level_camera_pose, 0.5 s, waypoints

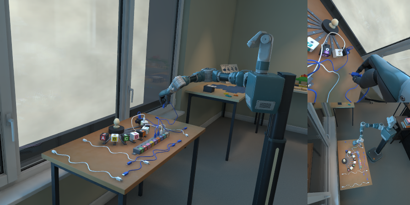R 109 518 1857, 8 96 28, -90 -5 42, 1, tips 19 34 124, 16 56 126, 7 45 62, -10 43 56, -22 42 51. Base. Camera 714, 2 26 96, 100 -7 0
R527629714508596528410495542001t500500500i500500500m500500500r500500500l500500500 B500500500

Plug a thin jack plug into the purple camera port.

R503638697500579561401493509000t501524490i504475488m500500501r499500499
